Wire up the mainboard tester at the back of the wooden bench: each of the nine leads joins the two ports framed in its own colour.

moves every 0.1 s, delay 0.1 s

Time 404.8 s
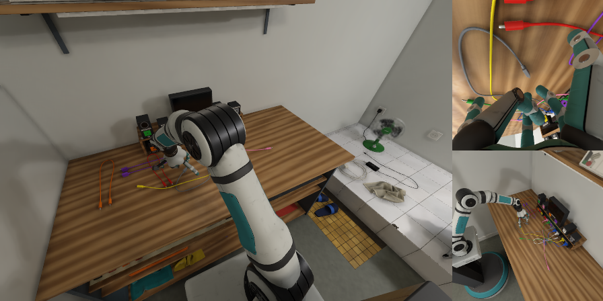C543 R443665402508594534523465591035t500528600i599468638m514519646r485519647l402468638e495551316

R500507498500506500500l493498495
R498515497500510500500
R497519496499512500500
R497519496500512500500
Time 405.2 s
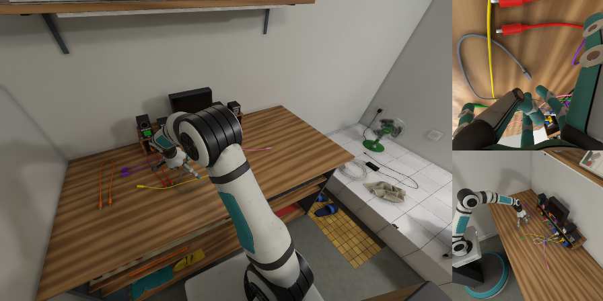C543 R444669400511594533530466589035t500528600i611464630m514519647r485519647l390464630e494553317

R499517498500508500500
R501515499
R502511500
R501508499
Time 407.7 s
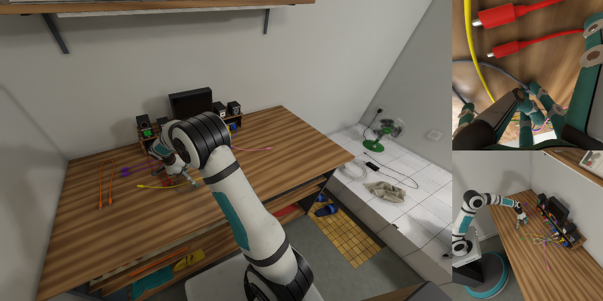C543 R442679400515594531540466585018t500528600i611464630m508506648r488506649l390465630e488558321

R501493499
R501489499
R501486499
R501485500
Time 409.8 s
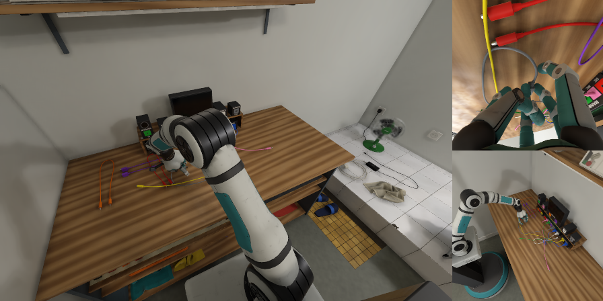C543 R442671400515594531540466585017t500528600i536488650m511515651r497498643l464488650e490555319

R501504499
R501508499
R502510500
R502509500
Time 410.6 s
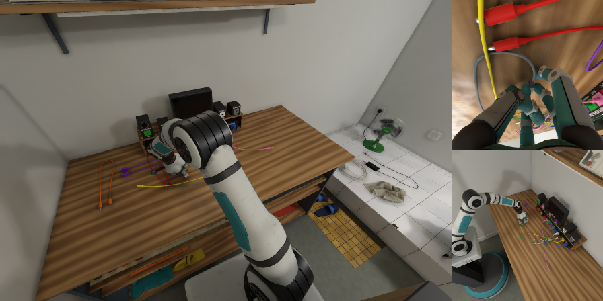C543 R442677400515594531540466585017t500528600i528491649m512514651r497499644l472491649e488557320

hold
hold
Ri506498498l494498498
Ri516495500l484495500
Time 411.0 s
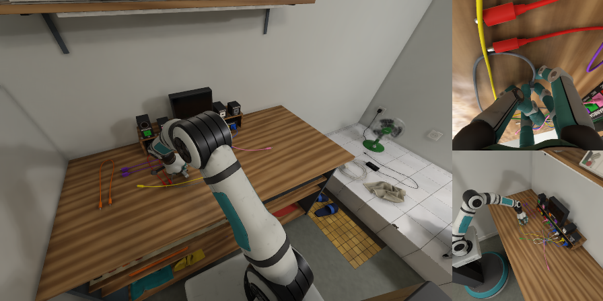C543 R442677400515594531540466585017t500528600i528491649m512514651r497499644l472491649e488557320

Ri526491504l473491504
Ri526491503l474491503
Ri527491500l473491500
Ri527490498l473490498
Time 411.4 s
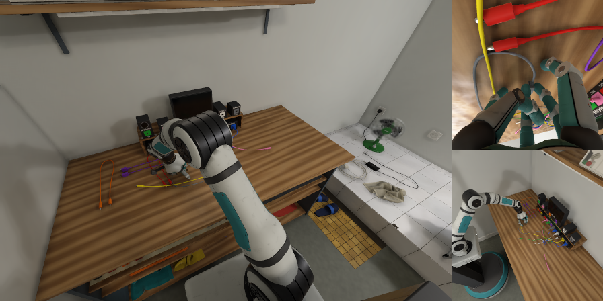C543 R443677399515594531540466585017t500528600i547485651m512514651r497499644l453486651e490557320

Ri526489496l474489496
Ri526488494l474488494
Ri525488491l475488491
Ri524488488l476488488
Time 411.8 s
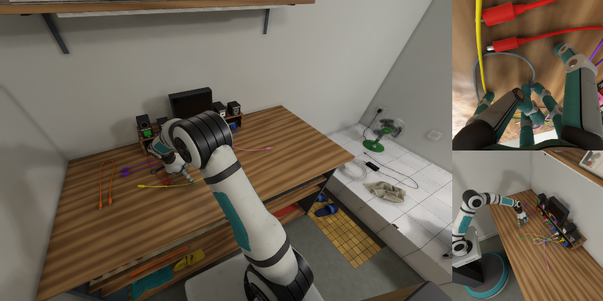C543 R443677399515594531540466585017t500528600i580474647m512514651r497499644l421473648e490557320

Ri524491486l476492486
hold
hold
hold
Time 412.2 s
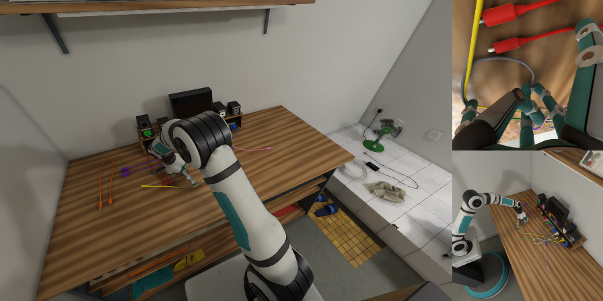C543 R442677400515594531540466585017t500528600i605463634m512514651r497499644l395464634e488557320

hold
hold
R501500499
R501501499
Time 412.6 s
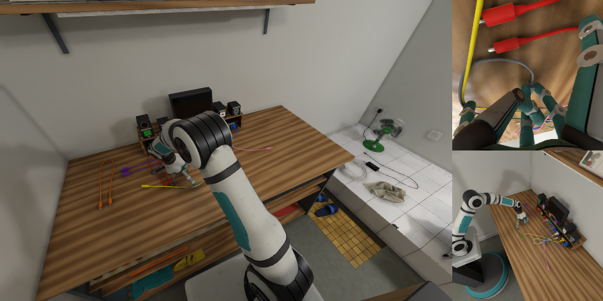C543 R442677400515594531540466585017t500528600i607463632m512514651r497499644l394464633e488557320

R501501500
R502501500
R502501500
R501501499
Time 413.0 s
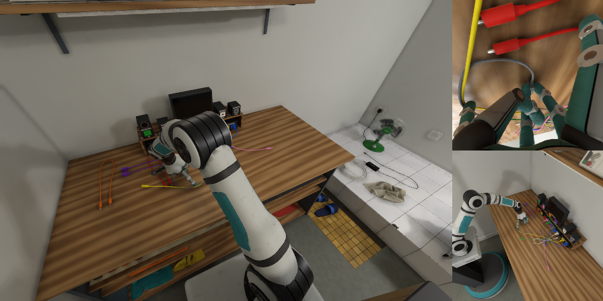C543 R442678400515594531540466585017t500528600i607463632m512514651r497499644l393464633e488558321

R501501499
hold
hold
Ri504501497m503505500r494508503l496500497
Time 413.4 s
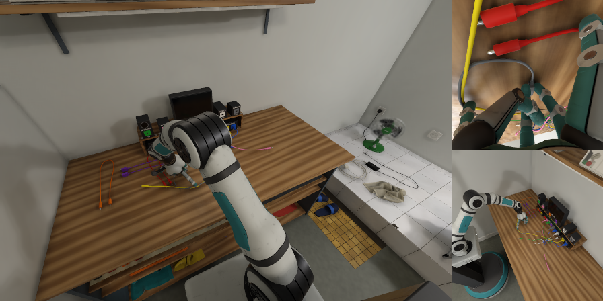C543 R442678400515594531540466585017t500528600i607463632m512514651r496499644l393464633e488558321

Rm506510500r494510502l495500496
Rm506510500r494510502
Rm506508499r495511501l497500498
Ri502500499m501501498r494510500
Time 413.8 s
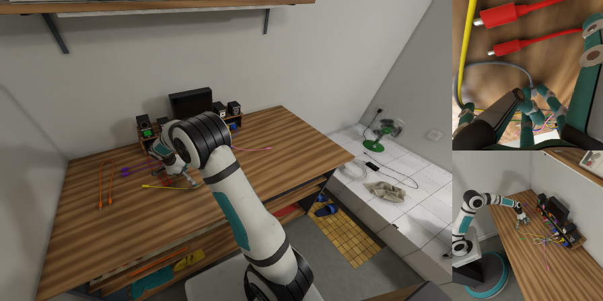C543 R442679400515594531540466585027t500528600i610464630m516521651r492507646l391464631e488558321

Rm498498498r494511501
Rm497497497r495509500
Rr497506501
Rm499500498
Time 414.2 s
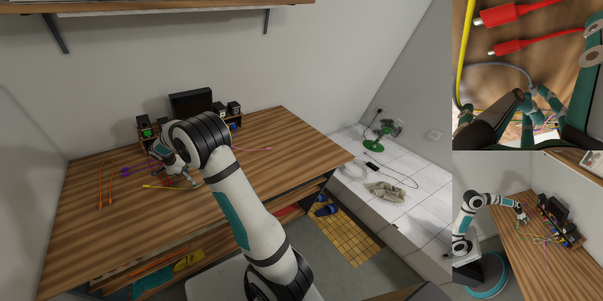C543 R442679400515594531540466585036t500528600i612464629m516521648r485519646l388464629e488558321

hold
hold
R499499501500508500500
R498499502500515500500
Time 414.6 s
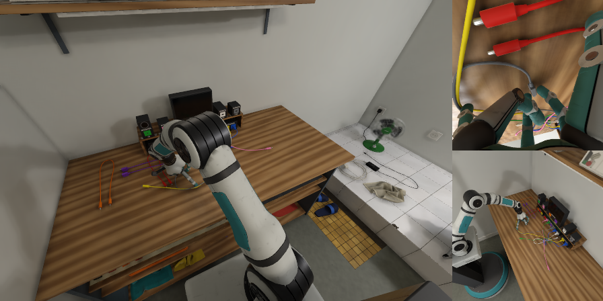C543 R442679400515594530541466584037t500528600i612464629m515521647r484521647l388464629e488558321

R497500502501518501500
R497500501501519501500
R497500502500519500500
R498501502500517500500
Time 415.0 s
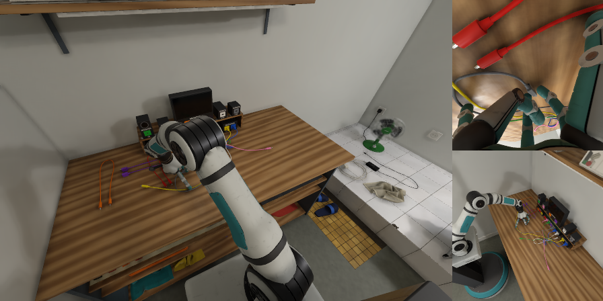C543 R441679401522594526563466570037t500528600i612464629m515521647r484521647l388464629e485562323

R500500501500510500500
R501499500500504500500
hold
hold
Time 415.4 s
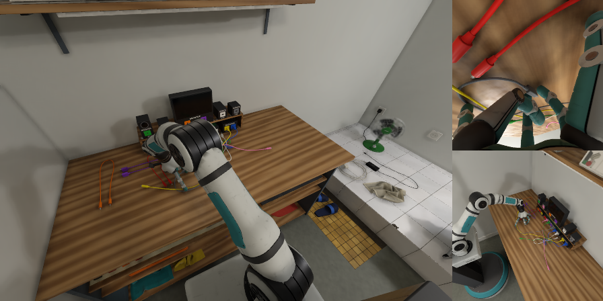C543 R440679401526594522572466561037t500528600i612464629m515521647r484521647l388464629e483565325

Rm497496500r503496500
hold
Rm497496500
Rm497496500r503496500
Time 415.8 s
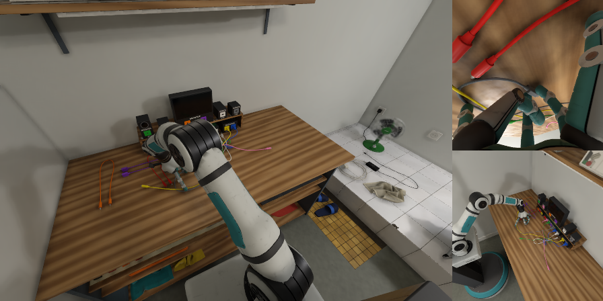C543 R440679401526594522571466561033t500528600i612464629m513519647r486518647l388464629e483565325

Rm497496500r503496500
Rm497496500r503496500
Rm497496500r504497500
Rm497496500r505497500
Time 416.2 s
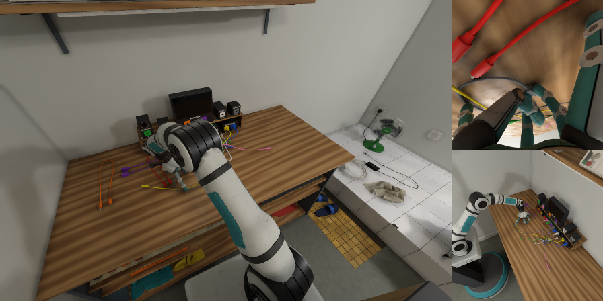C543 R440679401526594522571466561028t500528600i612464629m511515647r488515648l388464629e483565325

Rm496496500r506498500
Rm495496499r508497498
Rm493495497r510495495
Rm491495495r511495495
Rm497502498r505502498
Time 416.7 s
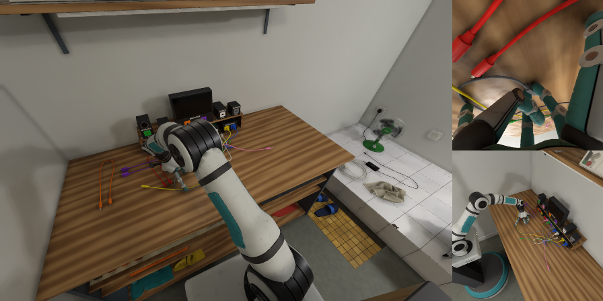C543 R440679401526594523571466561025t500528600i612464629m511513649r489514649l388464629e483565325

Rm499507500r502507500
Rm498508500
Rm499510501r500507501
Rm500508502r497506501
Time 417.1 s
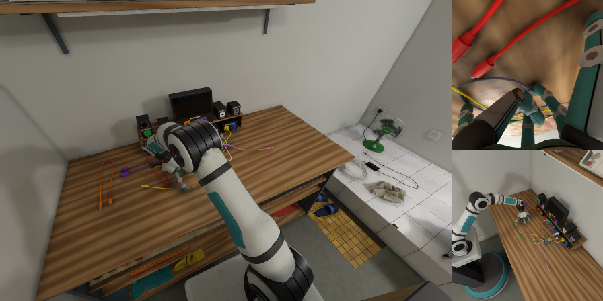C543 R440679401526594522571466561028t500528600i612464629m512515648r490516648l388464629e483565325

Rm501504502r495502501
hold
Rm501493499r500494499
Rm501495498r501497498
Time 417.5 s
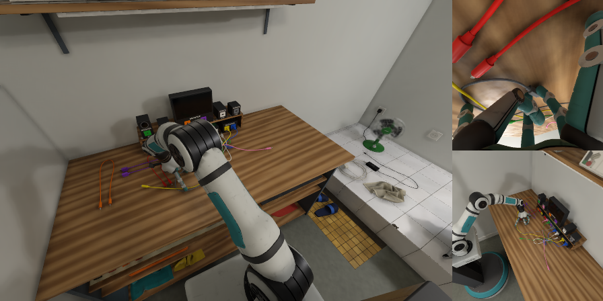C543 R440679401526594522571466561038t500528600i612464629m513523650r485522650l388464629e483565325

Rm502499499r501499498
Rr499502499
Rm501502499r500501499
Rm500501499
R501499499
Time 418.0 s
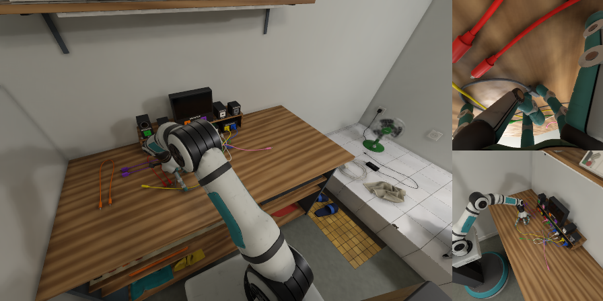C543 R440679401526594522571466561035t500528600i612464629m515520649r485519648l388464629e483565325

R499499498m499500498
R497498496
hold
R500498498
hold
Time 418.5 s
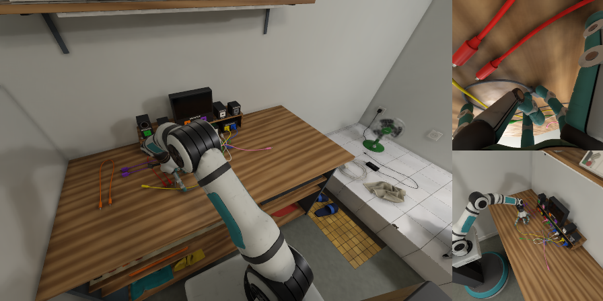C543 R439679400526594522571466561034t500528600i612464629m514520646r486519647l388464629e483565324

R501499500
hold
Rm497496500r503496500
hold
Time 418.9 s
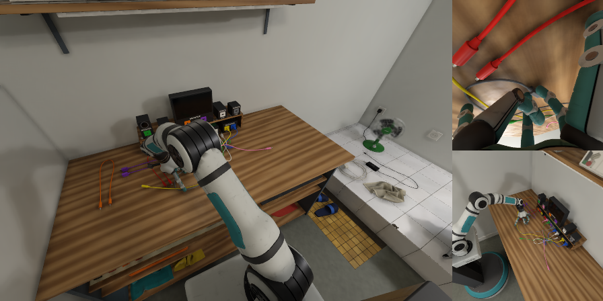C543 R439679400526594522571466561034t500528600i612464629m514520646r486519647l388464629e483565324

Rm497496500r503496500
Rm497496500r503496500
Rm497496500r504496500
Rm497496500
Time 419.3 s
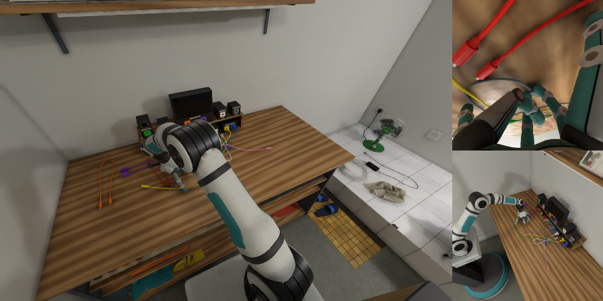C543 R439679400526594522571466561028t500528600i612464629m512516647r488515648l388464629e483565324

Rm497496500r505497499
Rm496497500r507495497
Rm495497500r509494496
Rm493496498r510494495
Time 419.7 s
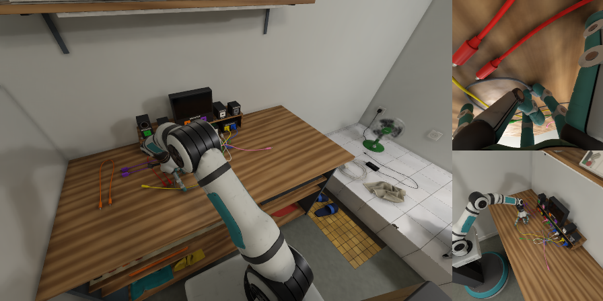C543 R439679401526594523571466561025t500528600i612464629m512513648r489513648l388464629e483565324

hold
hold
Rm502504500r497504500
Rm502505500
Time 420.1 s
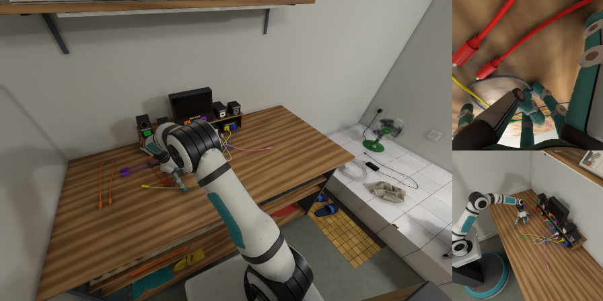C543 R439679401526594523571466561023t500528600i612464629m512512649r491511647l388464629e483565324

hold
Rm501505501r498506501
Rm500501501r499503501
Rm499500499r500502500
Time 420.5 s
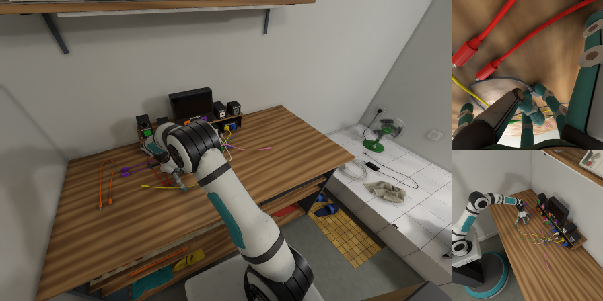C543 R439679400526594522571466561031t500528600i612464629m514517649r487516648l388464629e483565324

Rm500501499
Rm501502499r500501499
Rm500502499
Rm499501499
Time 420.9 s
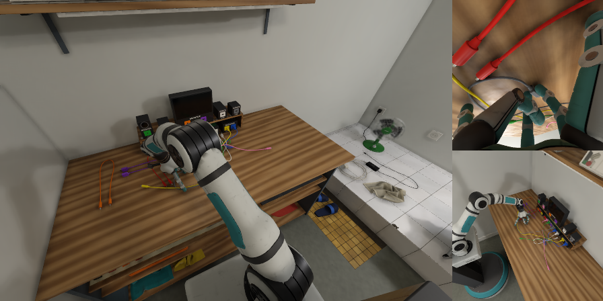C543 R439679400526594522571466561032t500528600i612464629m514518648r487517647l388464629e483565324

hold
Rm500500499
hold
hold
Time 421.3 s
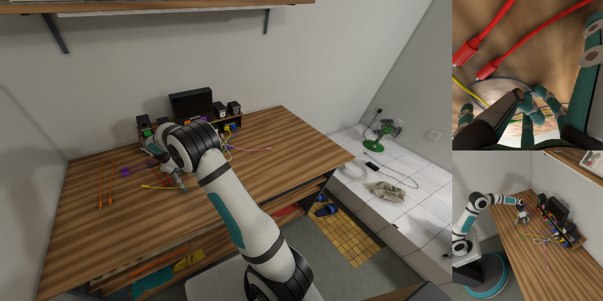C543 R439679400526594522571466561032t500528600i612464629m513518647r487518647l388464629e483565324

R503499501
R505499503
R505498503
hold
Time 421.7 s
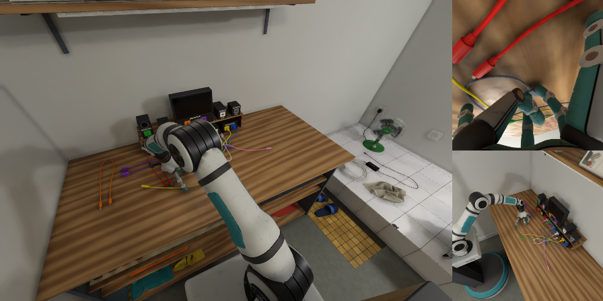C543 R440679401526594522571466561032t500528600i612464629m513518647r487518647l388464629e483565325

hold
hold
hold
Rm497496500r503496500
hold
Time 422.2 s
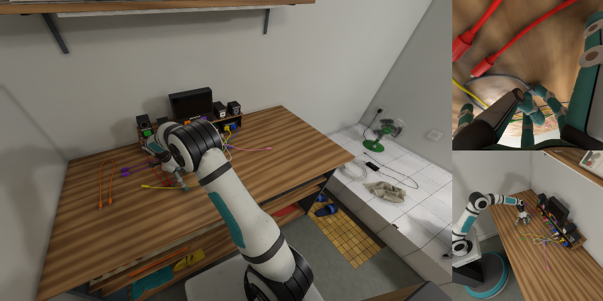C543 R440679402526594522571466561032t500528600i612464629m513518647r487518647l388464629e483565325

Rm497496500r503496500
Rm497496500r503496500
Rm496497500r503496500
Rm495497500r504496499
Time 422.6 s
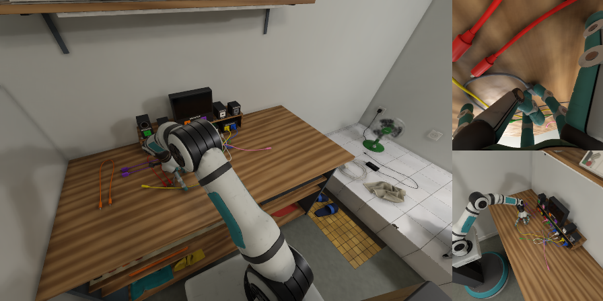C543 R440679402526594522571466561028t500528600i612464629m512515648r488515648l388464629e483565325

Rm494497499r507495497
Rm493496498r510494495
Rm490495496r511496495
hold
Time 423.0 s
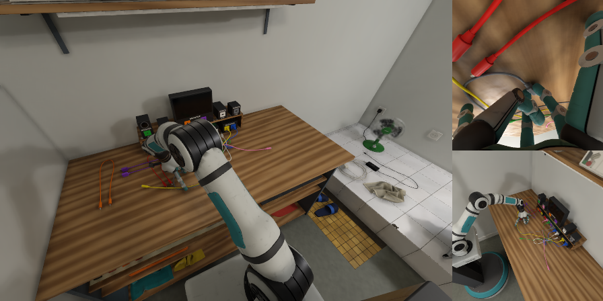C543 R440679402526594523571466561025t500528600i612464629m511513649r489512648l388464629e483565325

hold
Rm497500498r503501499
Rm496502499r503501498
R501500499m495504499
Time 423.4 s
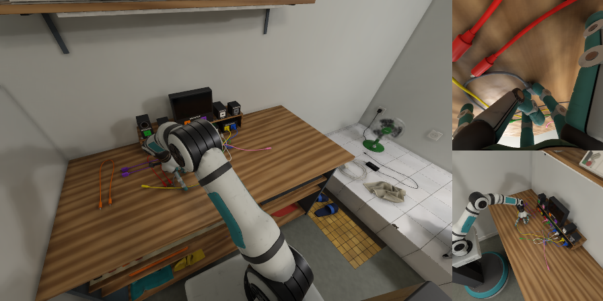C543 R440679402526594523571466561024t500528600i612464629m511512648r489511648l388464629e483565325

R501500499502500498500m493503498
R501501499504500495500m491502497
R500501499505500494500m490498496r504500499
R500500499505500495500
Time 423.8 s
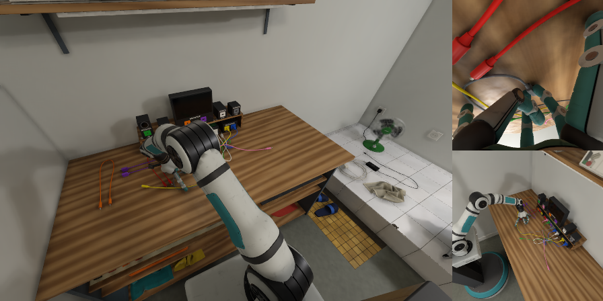C543 R440679401529592525570461560026t500528600i612464629m510515648r488513647l388464629e482566324

R501498499504500497500
R501496500
R501494500m500496499
R501492500500500500500m500494499r505500499
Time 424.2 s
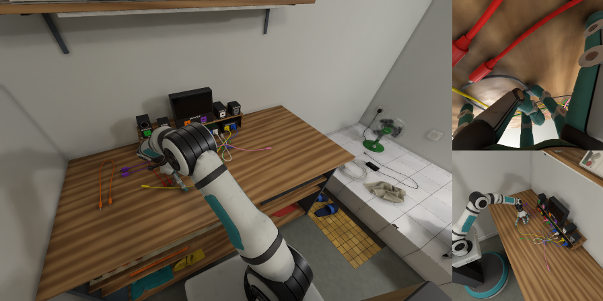C543 R440679402534589530568455558026t500528600i612464629m508514647r486513648l388464629e480566324

R501490499m500492499
R501488500r503501499
R502485500m494495497
R502484500m492499497r503501499
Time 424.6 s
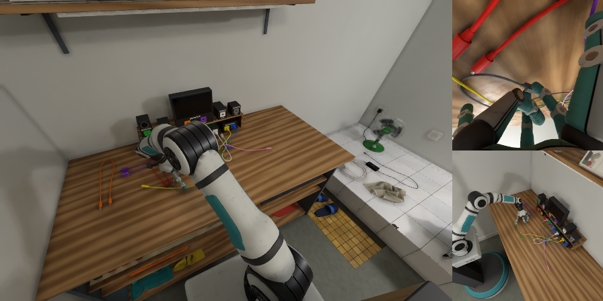C543 R440675401534589530568455558023t500528600i612464629m511508647r489513647l388464629e481565323

R501489499
hold
hold
Rm499507501
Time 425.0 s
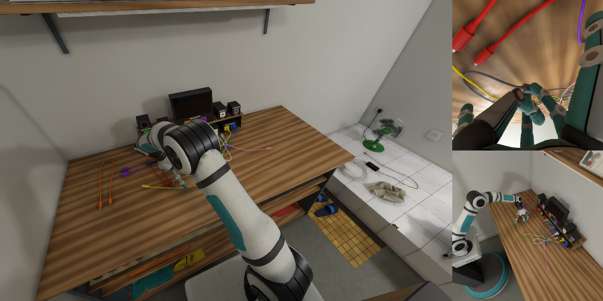C543 R440671401534589530568455558023t500528600i612464629m509508646r487514647l388464629e482563322

R502499500500499500500m497508500r504500499
R502499499500494500500m496509500
R502499498500488500500m495507499r503500498
R503498497500485500500m494503499r504500498
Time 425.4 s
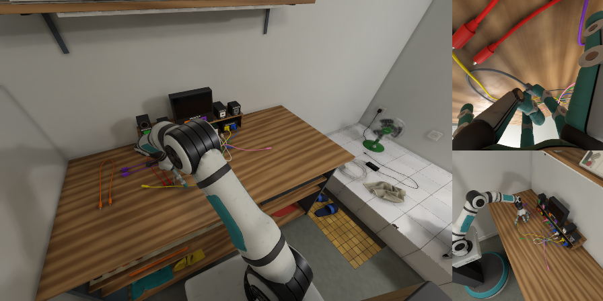C543 R440671401533589531566455560027t500528600i612464629m510514647r487515648l388464629e483562321

R503498498500485500500m493498498r504500498
R503499498500485500500
R503500498500485500500
R502499499500490500500
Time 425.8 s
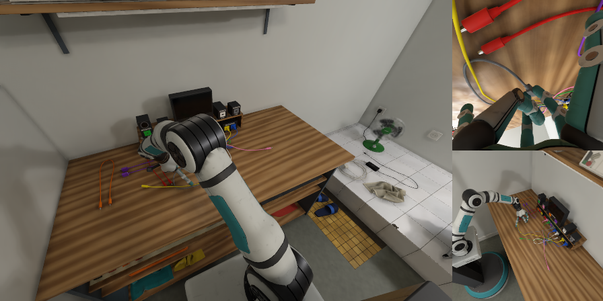C543 R441671401526589537550455573029t500528600i612464629m508516647r486516647l388464629e485558318

hold
R501499499
hold
Ri499500500m503499499l501500500
Ri491503507r504500498l509503507
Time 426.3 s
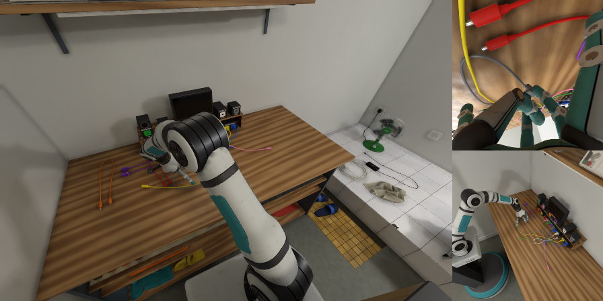C543 R441671401522589540544455578028t500528600i612464629m508516647r486516647l388464629e487556318

Ri490503508l510503508
Ri490503507l510503507
Ri490503507m500502500r502501499l510503507
Ri490503506l510503506
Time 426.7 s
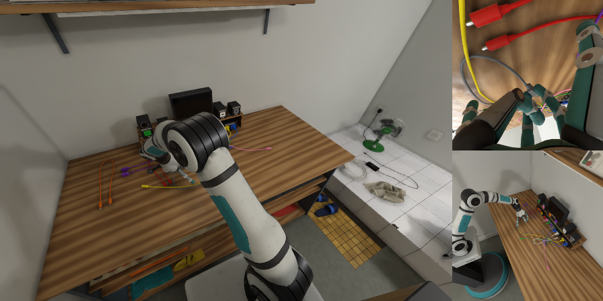C543 R441671401522589539544455578028t500528600i603467636m512515647r488516646l397467636e487556318

Ri489503506m496497500r502501499l511503506
Ri489503505m495498500r502501499l511503505
Ri489504505m494498500l511504505
Ri489504505m494499500r503501499l511504505
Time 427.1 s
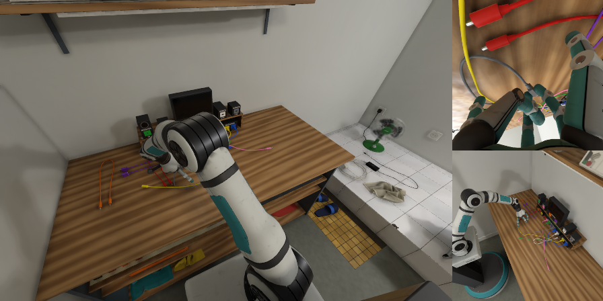C543 R441671401522589539544455578029t500528600i591470643m512515648r489517645l409470643e487556318

Ri489504504m493498499r503500498l511504504
Ri489504504m493497498r503500498l511504504
hold
hold
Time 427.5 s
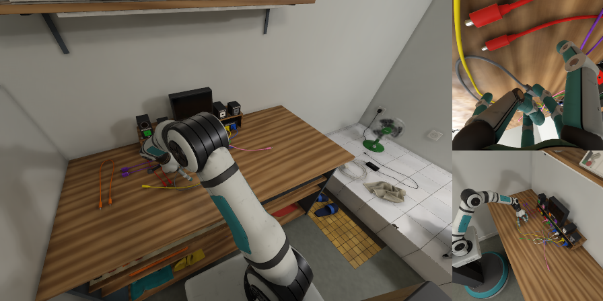C543 R441671401522589539544455578029t500528600i580474648m510514649r488518645l420474648e487556318

hold
Ri500500499m503503500l500500499
Ri488503502r504500498l512503502
hold
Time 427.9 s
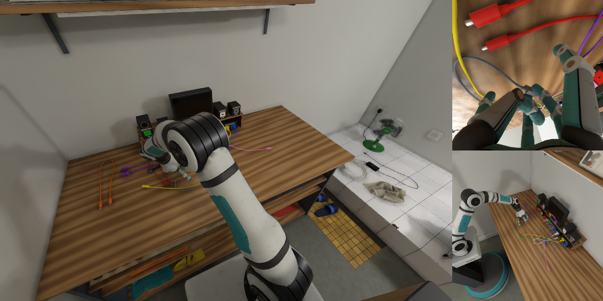C543 R441671401522589539544455578028t500528600i574476650m510513648r487518645l426476650e487556318

Ri492502502m495495497l508502502
Ri493502502m493495497r502501499l507502502
Ri493503502m492496497l507502502
Ri493503501m491496497l507503501
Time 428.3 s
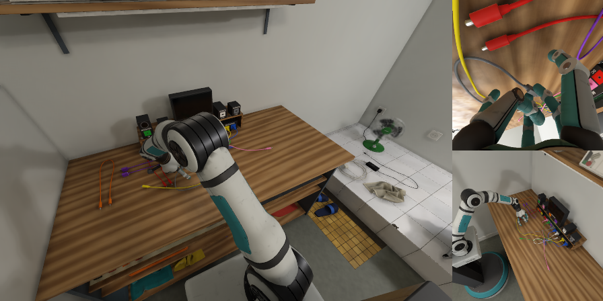C543 R441671401522589539544455578028t500528600i564479652m511513647r489519643l437479652e487556318

Ri492503501m491497497r503501498l508503501
Ri492503501m491497497l508503501
hold
hold
